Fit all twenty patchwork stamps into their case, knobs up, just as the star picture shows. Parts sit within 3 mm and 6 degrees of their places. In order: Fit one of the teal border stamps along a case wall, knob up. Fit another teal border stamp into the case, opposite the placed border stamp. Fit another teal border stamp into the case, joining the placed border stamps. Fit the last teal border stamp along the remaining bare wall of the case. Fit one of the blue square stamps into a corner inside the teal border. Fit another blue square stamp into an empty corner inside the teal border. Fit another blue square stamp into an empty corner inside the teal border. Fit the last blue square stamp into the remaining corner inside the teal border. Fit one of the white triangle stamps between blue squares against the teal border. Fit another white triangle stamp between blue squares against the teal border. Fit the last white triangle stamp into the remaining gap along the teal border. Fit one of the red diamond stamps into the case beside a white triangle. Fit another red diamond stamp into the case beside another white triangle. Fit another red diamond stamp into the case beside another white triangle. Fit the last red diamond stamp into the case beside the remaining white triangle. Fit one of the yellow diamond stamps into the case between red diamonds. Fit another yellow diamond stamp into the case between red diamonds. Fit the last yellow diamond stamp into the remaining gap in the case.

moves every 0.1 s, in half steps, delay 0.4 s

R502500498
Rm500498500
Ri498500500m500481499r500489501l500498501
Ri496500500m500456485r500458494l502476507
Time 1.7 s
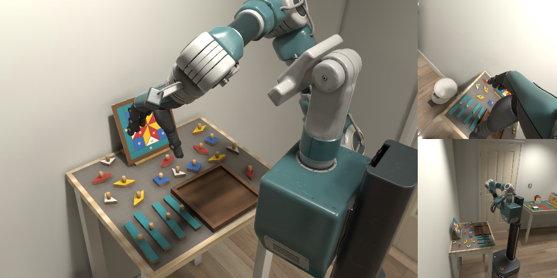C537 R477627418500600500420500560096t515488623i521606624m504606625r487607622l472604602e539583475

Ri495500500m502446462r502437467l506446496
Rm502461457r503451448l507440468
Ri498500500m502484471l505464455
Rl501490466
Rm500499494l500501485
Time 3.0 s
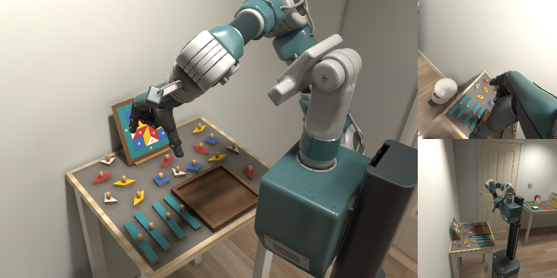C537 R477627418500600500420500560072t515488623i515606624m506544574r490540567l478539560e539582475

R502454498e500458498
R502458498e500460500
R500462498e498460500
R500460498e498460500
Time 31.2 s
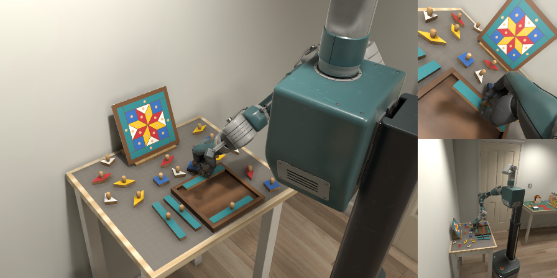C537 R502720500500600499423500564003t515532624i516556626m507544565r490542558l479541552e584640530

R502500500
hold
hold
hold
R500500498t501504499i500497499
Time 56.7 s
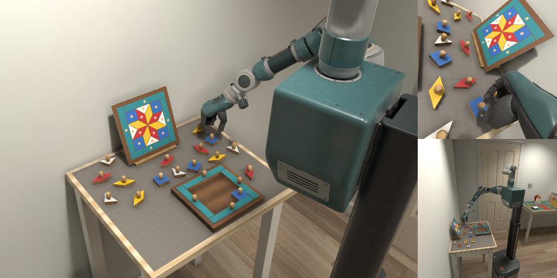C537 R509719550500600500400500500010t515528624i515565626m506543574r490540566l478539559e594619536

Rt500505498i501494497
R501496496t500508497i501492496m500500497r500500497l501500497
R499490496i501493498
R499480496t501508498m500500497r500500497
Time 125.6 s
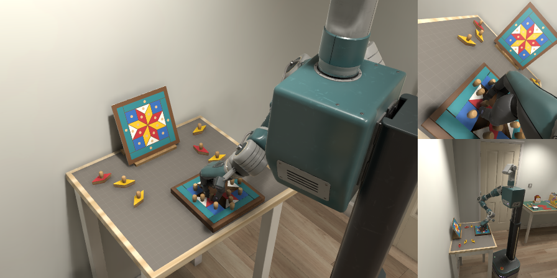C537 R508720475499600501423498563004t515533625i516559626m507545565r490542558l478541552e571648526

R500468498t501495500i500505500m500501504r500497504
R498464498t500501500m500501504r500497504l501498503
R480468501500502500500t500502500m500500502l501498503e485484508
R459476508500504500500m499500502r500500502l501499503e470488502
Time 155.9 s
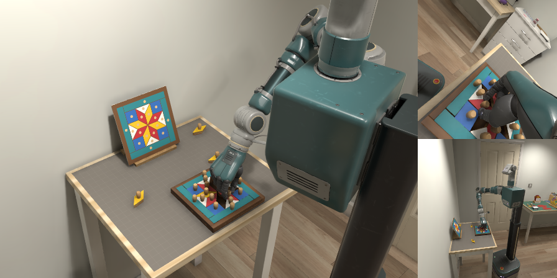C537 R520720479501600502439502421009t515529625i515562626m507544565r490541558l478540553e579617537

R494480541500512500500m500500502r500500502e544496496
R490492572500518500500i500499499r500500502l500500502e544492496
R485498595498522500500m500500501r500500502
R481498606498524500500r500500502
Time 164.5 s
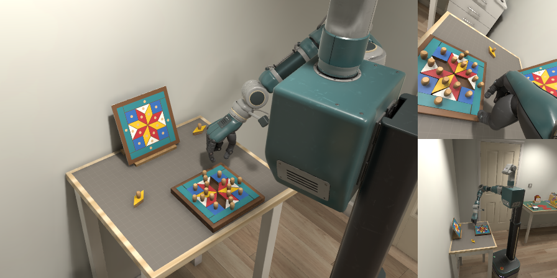C537 R514712511499600499408499460016t515526624i515569626m506544573r490541565l478539559e598613536

R470496599502488500500
R470500599502488500500
R470508601502488500500e421530497
R473512591502490500500e410532495
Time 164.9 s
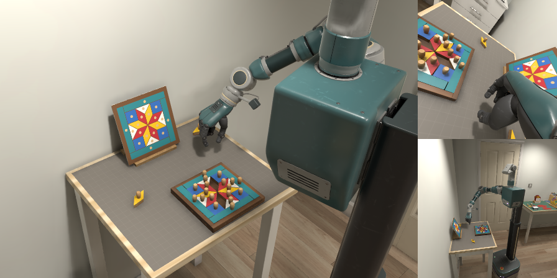C537 R508712532500600499412499453016t515526624i515569626m506544574r490541566l479539560e594618536

R478512572504492499500
R490510544
R498504516502498500500
hold
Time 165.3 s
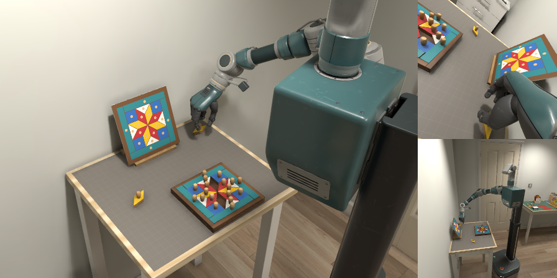C537 R501713554500600499417500445016t515526624i515569626m506544574r490541566l479539560e581625536

R502500498
hold
hold
hold
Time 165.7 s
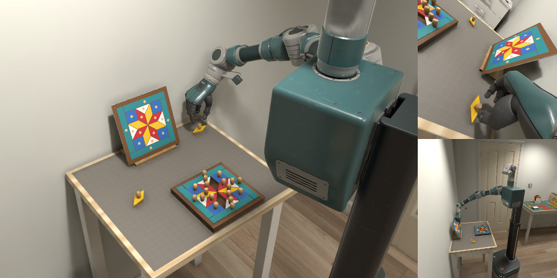C537 R498715565500600500419500441016t515526624i515569626m506544574r490541566l479539560e569629534

R501514496t500504500i500494500
R501530496
R501534496t500504500i500494500
R499524496t500504500i500494500
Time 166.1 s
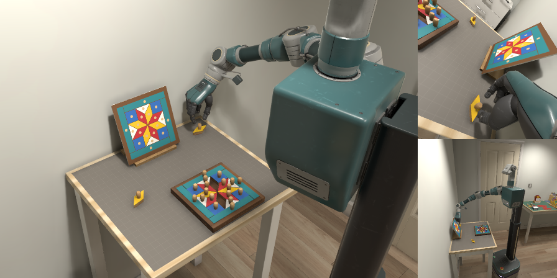C537 R498716565500600500419500441016t515526624i515569626m506544574r490541566l479539560e569629534

R501512496i501494500
Rt500503500i501493500
Rt500504500i501493499
Rt500502500i500496499
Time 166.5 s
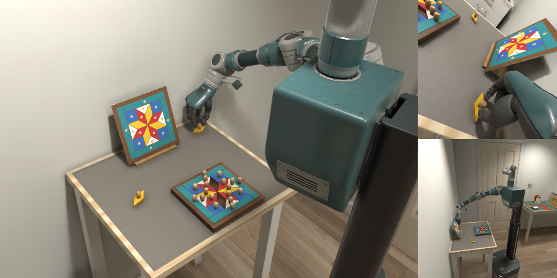C537 R498721565500600500419500441009t515529624i515563626m506544574r490541566l479539560e566633532

R499496496t501507498i501493497m500500498r500500498l500500498
R499492496m500500497r500500497
R499480496t501509497i502491497m500500497r500500497l501500497
R502468498i501492498m500500497r500500497
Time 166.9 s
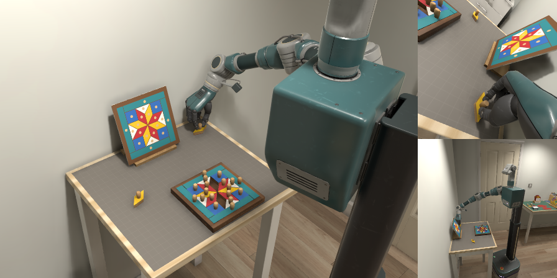C537 R498722565500600500419500441004t515532625i516557626m506544574r490541566l479539560e565634532

R501458496m500500497r500500497l501501498
R503454493500498500500i501491497m500500497r500500497l500500498e516470510
R505454479500492500500
R506460461500486500500t501508498m500500497r500501498l500501498
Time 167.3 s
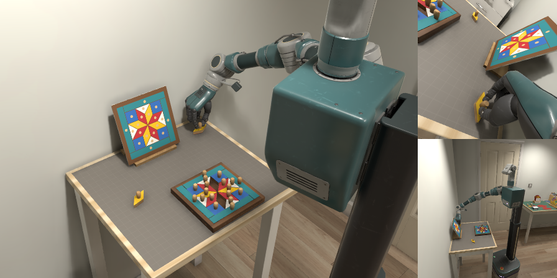C537 R497721565500600500419500441003t515532624i516556626m506544571r490540563l479539557e566633532

R509472438500478500500
R513480421500470500500
R516490413500464500500m500500498r500501498l500501499
R516496413498464500500e512490502
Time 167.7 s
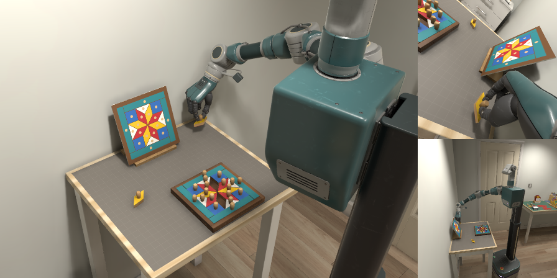C537 R498713565500600501420501440003t515533624i516556626m506544568r490540560l479539555e571627535

R514500413498466500500
R514498413498466500500
R515498411500464500500
R516500413500466500500
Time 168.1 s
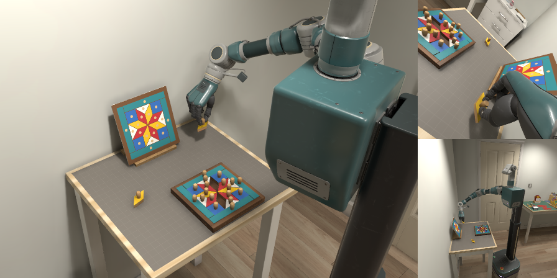C537 R500708549500600501435501424003t515532624i516556626m506545565r490542558l478541553e579623536

R514500413498466500500
R514500413498466500500e486500500
R513498411500466500500e482496501
R514498413500466500500e482498501
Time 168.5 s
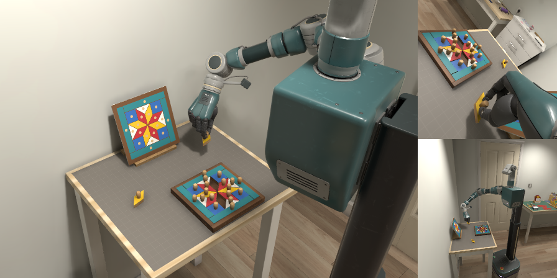C537 R504708530499600500457500410003t515532624i516556626m506545564r490542557l478541552e581621537

R514500413500464498500
R514504417500466498500
R510508432498474500500
R509512452498482500500
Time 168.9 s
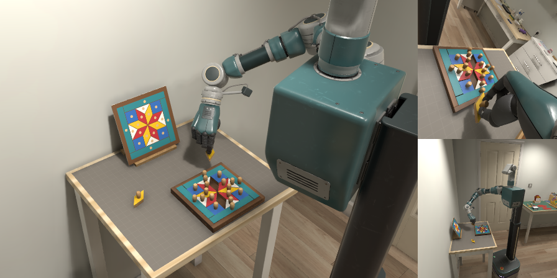C537 R507708512499600500481499402003t515532624i516556626m506545564r490542557l478541552e579621537

R504508475500490500500
R503502490
hold
hold
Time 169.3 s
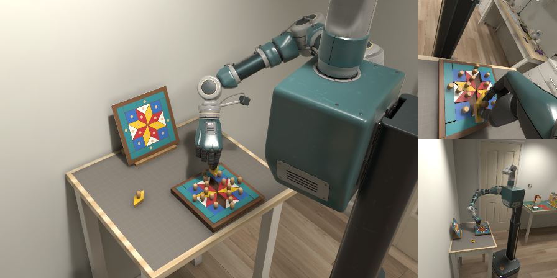C537 R509709495500600499505499400003t515532624i516556626m506545564r490542557l478541552e574622536

hold
R497512496498498498500
R497524496
R499530496498498500500
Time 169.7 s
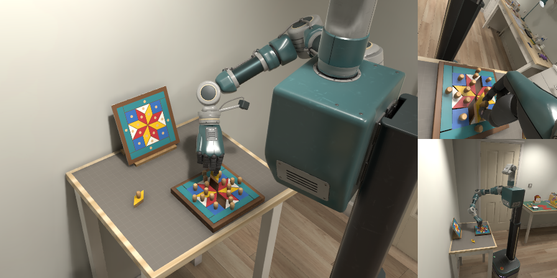C537 R510710492500600499510499401003t515532624i516556626m506545564r490542557l478541552e572623536

R501528496
R501524496
R500520498e490504497
R500516498e492504497
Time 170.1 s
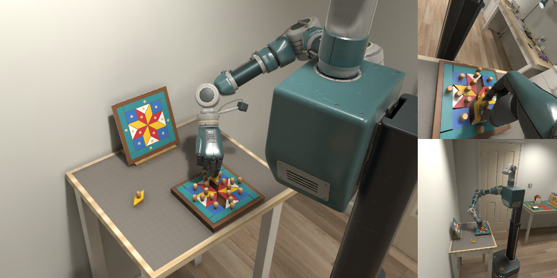C537 R510713492501600498511498401003t515532624i516556626m506545564r490542557l478541552e571625535

R500514498
hold
R499502496
hold
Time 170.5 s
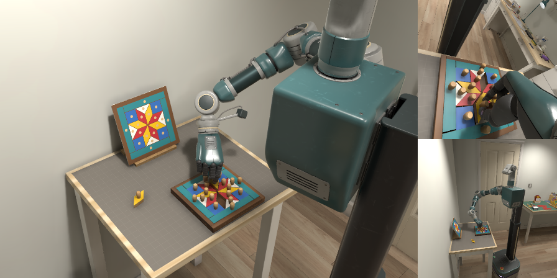C537 R510718491500600497511497401003t515532624i516556626m506545564r490542557l478541552e569628534

hold
R502500498
hold
hold
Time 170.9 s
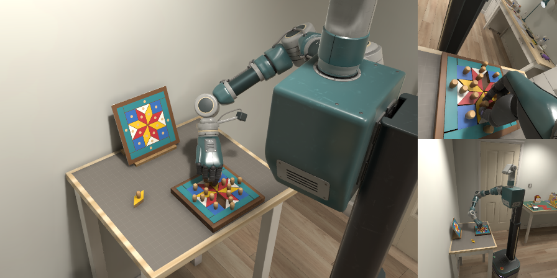C537 R510720491500600497511497401003t515532624i516556626m506545564r490542557l478541552e569629534

hold
R500500498t501504499i501496499
Rt501500500i500499500
Rt500499500i500501500
Rt500498500i500501500
Rt500498500i500502500
Rt500497500i500503500
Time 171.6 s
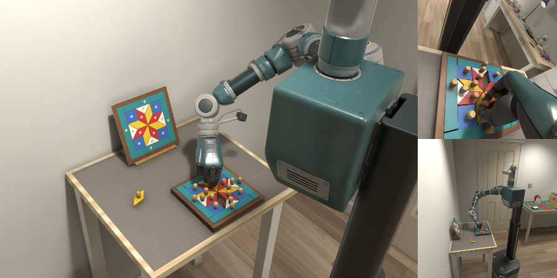C537 R510721491500600497511497401004t515532624i516557626m506545564r490542557l478541552e569629534

R502490498t500493500i499511499m500500502r500499502l500500502
R502478498t500495500m500501504r500499504l500500503
R499468496t500498500m500500505l501498505
R495464497t500501500m500500504l500499503
R481470493500506500500m500498505r500500502
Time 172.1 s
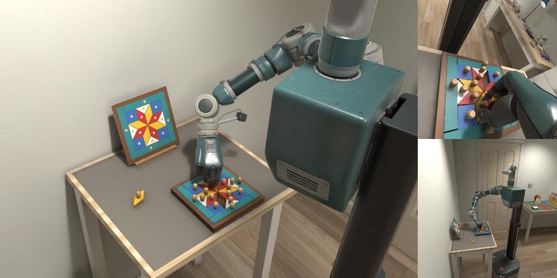C537 R510721491500600497511497401008t515529624i516559626m506545564r490542557l478541552e569629534

R460480488500514500500r500500502l500500502
R430490480502522500500i500499500m500499503r500500502e452500493
R407496475502528500500r500500502e435504487
R399498472502530500500m500501502r500500502
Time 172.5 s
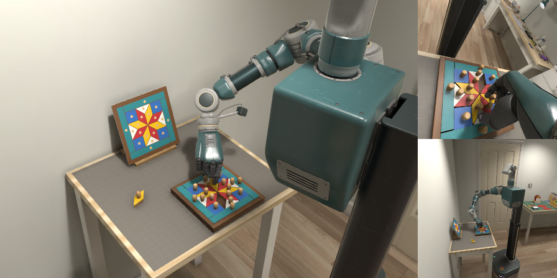C537 R510715491500600497511497401017t515525624i515569625m506545569r490541561l478540557e570626535

R399498472502530500500m500501501r500500502l501499501
R401498472502530500500
R401500472502532502500r500499501e435508473
R399506472502532502500e433508467
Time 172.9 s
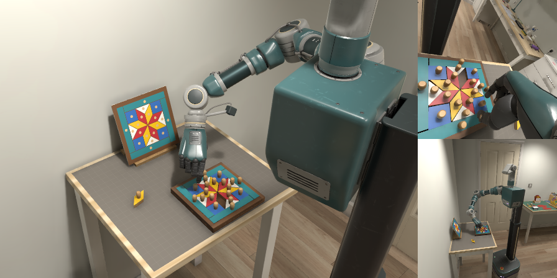C537 R496712488500600498496498400015t515525624i515569625m506543573r490541564l478540559e561626533

R403510474502530500500e432512461
R424514479502524500500e446514465
R447512485500516502500e464512473
R475508492500508502500
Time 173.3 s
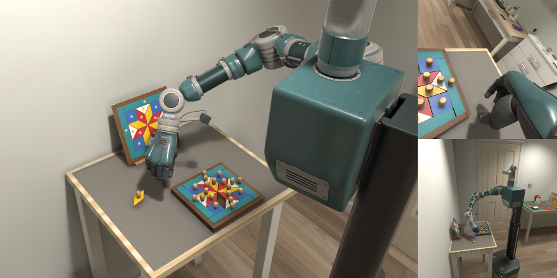C537 R474712482500600499473499404016t515525624i515568625m506544574r490540566l479539560e547629528

hold
hold
R502500498
hold
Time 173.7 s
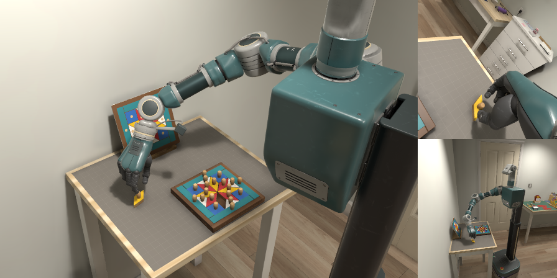C537 R456715478501600500457500410016t515525624i515568625m506544574r490540566l479539560e535631520

hold
R500516498t500503500i500498500
R499534496t500505500i500496500
R499536496t500505500
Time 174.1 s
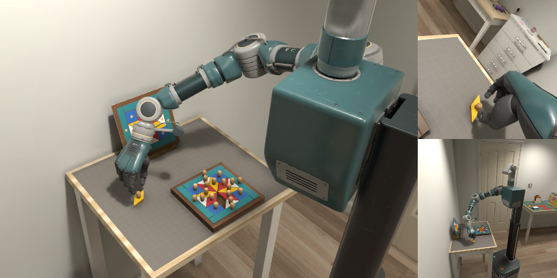C537 R456715478500600500456500410016t515525624i515568625m506544574r490540566l479539560e534631520

R500526498t500504500i500496500
R500512498t500504500i500496500
R501504496t500504500i500496500
Rt499504500i500496500
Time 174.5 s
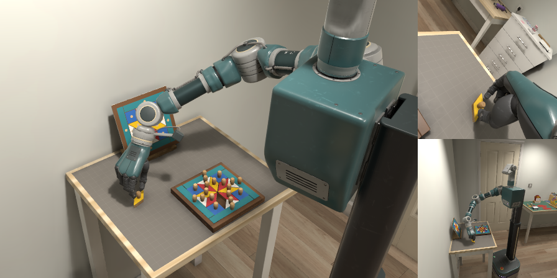C537 R455719478500600500456500410012t515528624i515567625m506544574r490540566l479539560e533634518

Rt499504500i500495500
R502496498t500501500i500497500
R500492498t501504499i501496499l500500499
R500482498t501508497i501494497m500500497r500500497l500500497
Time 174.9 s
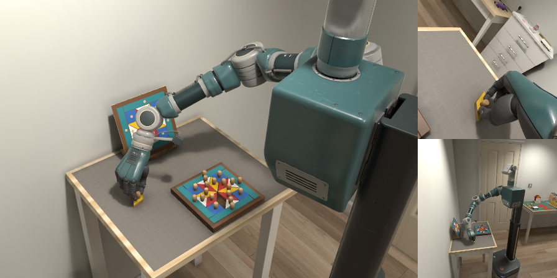C537 R455723478500600500456500410004t515534624i516561625m506544574r490540566l479539560e533636517

R502472498
R502462498t501509498i501492498m500500497r500500497l501500497
R504454497m500500497r500500497l501501497e502468516
R522454497500494500500t500507498m500500497r500500497
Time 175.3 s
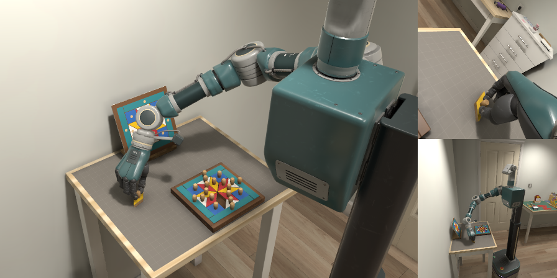C537 R455722478500600500456500410002t515534625i516560626m506544574r490540566l479539560e533636517

R548460495500488500500m500500497r500500497l500500498
R578472495500480500500m500500497r500501498l500501498
R602484491500474500500e560482536
R610492490500470500500t501508498m500500497r499501499l500501499e565486533
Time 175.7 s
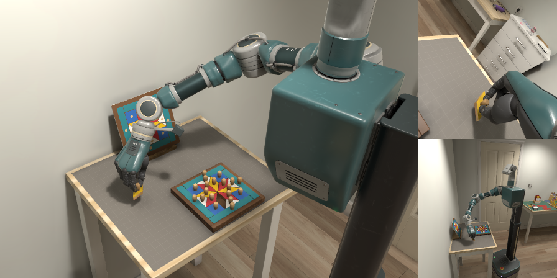C537 R456713478500600500456500410001t515536625i516560626m506544570r490540561l479540555e534631520

R610496490500470500500e567492529
R612502490500470498500r500501499e566494525
R612502492500470498500e564492521
R610502492498470498500e563494517
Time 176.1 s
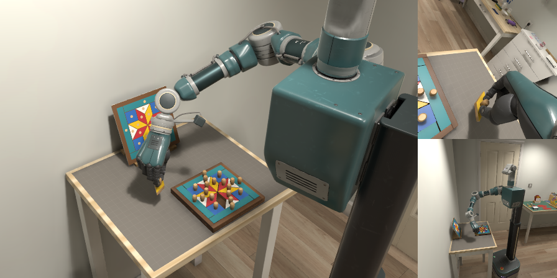C537 R474708477499600500471500404001t515535624i516559626m507544566r491541559l479541553e544625528

R606504493498470500500e561494513
R586510492500476498500
R560512493500484498500
R530510496500492498500
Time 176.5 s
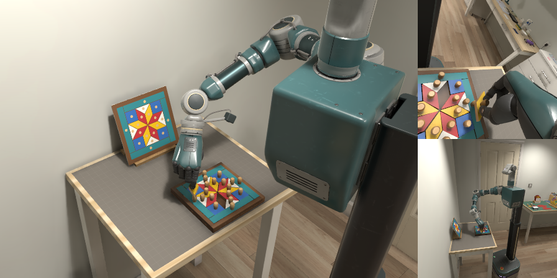C537 R498708476500600500493500400001t515535625i516559626m507544565r490541558l479541553e559623533

hold
R502500498
hold
hold
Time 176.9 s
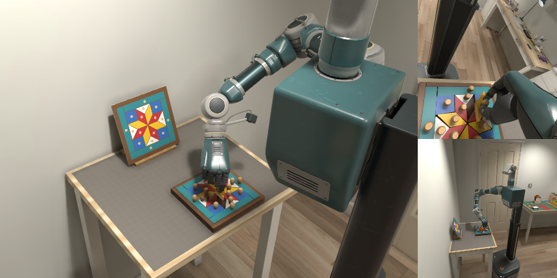C537 R515710475500600499509499400001t515535625i516559626m507544565r490542558l479541553e569623536

hold
R500512498500498498500
R498524498499496496500
R500530498
R500528498
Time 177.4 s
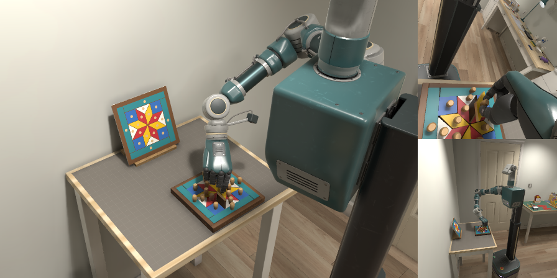C537 R515710475500600499509499400001t515535625i516559626m507544565r490542558l479541553e570623536

R502524498
R499520496
R500518498
R502514498
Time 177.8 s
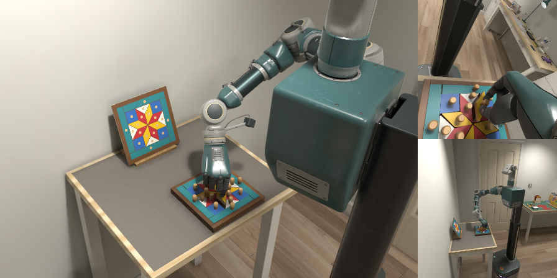C537 R515714475502600498511498401001t515535625i516559626m507544565r490542558l479541553e568626535

R502506498
R500502498
hold
hold
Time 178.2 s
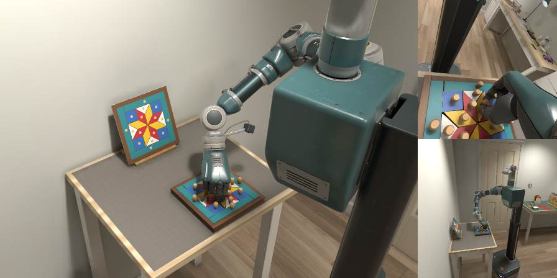C537 R515719475502600498511498401001t515535625i516559626m507544565r490542558l479541553e567628534

Rt502508498r499501499
hold
Rt502506498i501494498
Rt500502499i500498499r501500500
R502502498t499500500i500501500
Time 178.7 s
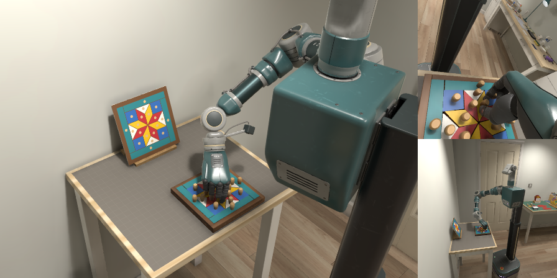C537 R515720475502600498511498401001t515535625i516559626m507544565r490542558l479541553e567629534

Rt499499500i500501500
Rt500498500i500502500r500499500
R499500496t500497500i500502500
R499498496t500494500i499505500m500500502r500499502l500500501
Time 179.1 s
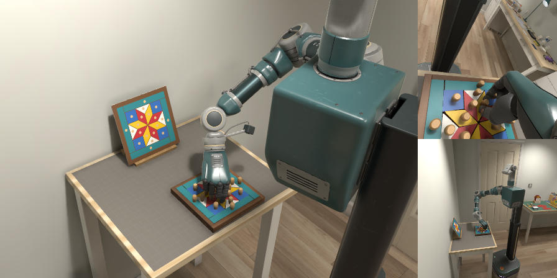C537 R515720475502600498511498401002t516535625i516559626m507544565r490542557l479541552e567629534

R500488498t500490500i500507500r500499504l500500503e501488504
R500474498t500493500i500505500m500498504l500499503
R500462498t500497500m500498505r500498503l500500503
R502456498m500498504r500499503l500500502
R500456502500508500500m500500502l500500502
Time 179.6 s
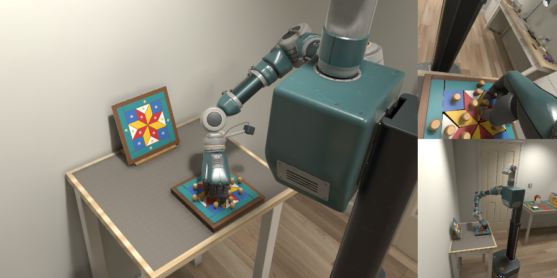C537 R515721475502600498511498401006t515532625i516562626m507544565r491541558l479541552e567629534

R499460508500516500500m500500502r499501503l501499503
R497462519500526500500
R495464523500534500500m500501502l500499501e548472509
R496464525500538502500e548468507
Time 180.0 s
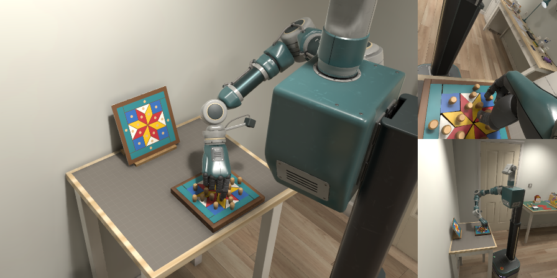C537 R515713475502600498511498401015t515525625i515568626m507542570r491539563l478541556e568625535

R496464525500538502500e547474503
R496462525502538500500m499501501e549480501
R496462527502538500500e548480499
R496462525500538500500m500501501
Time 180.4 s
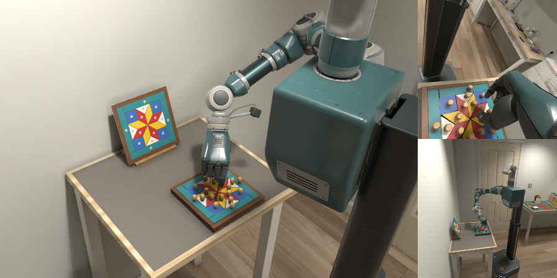C537 R514706479502600498496498400015t515525625i515568626m507542572r490540566l479540559e576620537

R496464525500538500500
R496468525502538500500
R496472525502538500500
R496482525502538500500
